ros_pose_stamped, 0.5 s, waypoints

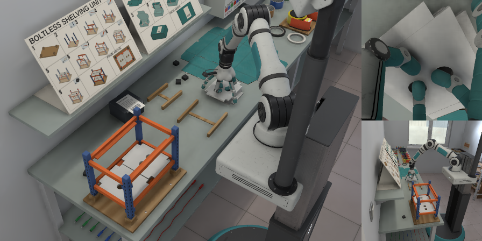R 492 -409 30, 1 4 -100, 0 -100 -4, 21, tips 0 -16 129, 89 -29 145, 14 13 132, -15 13 132, -89 -29 145. Base. Camera -273 1051 1417, 41 -59 -70, -82 -57 1
pose: {position: {x: 0.4920, y: -0.4086, z: 0.0302}, orientation: {x: -1.000, y: 0.000, z: -0.003, w: 0.018}}
gripper: {position: 0.0209}
thumb: {thumb_x: 0.0000, thumb_y: -0.0159, thumb_z: 0.1294}
index: {index_x: 0.0894, index_y: -0.0289, index_z: 0.1450}
middle: {middle_x: 0.0144, middle_y: 0.0132, middle_z: 0.1321}
ring: {ring_x: -0.0148, ring_y: 0.0132, ring_z: 0.1318}
little: {little_x: -0.0890, little_y: -0.0289, little_z: 0.1451}
base: {forward: 0.0000, left: 0.0000, turn_left: 0.000}

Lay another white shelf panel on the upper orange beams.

pose: {position: {x: 0.4855, y: -0.2541, z: 0.1265}, orientation: {x: -0.980, y: -0.201, z: -0.005, w: 0.005}}
gripper: {position: 0.0061}
thumb: {thumb_x: 0.0000, thumb_y: -0.0167, thumb_z: 0.1295}
index: {index_x: 0.0890, index_y: -0.0288, index_z: 0.1451}
middle: {middle_x: 0.0086, middle_y: 0.0118, middle_z: 0.1287}
ring: {ring_x: -0.0093, ring_y: 0.0122, ring_z: 0.1293}
little: {little_x: -0.0897, little_y: -0.0289, little_z: 0.1450}
base: {forward: 0.0000, left: -0.0003, turn_left: 0.000}
